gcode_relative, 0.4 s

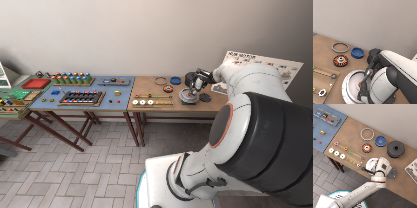R 518 -171 935, 9 28 -96, 96 -29 0, 7, tips 24 46 154, 25 88 157, 9 62 104, -14 57 93, -31 56 82. Base. Head -9 49. Camera 18 144 1416, 65 -10 -75, -15 -99 0

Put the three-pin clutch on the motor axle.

G91 G1 X0.1 Y0.0 Z1.5 A0.0 B0.0 C0.0 S7.5
M100 (little) 0.8 -1.1 1.7
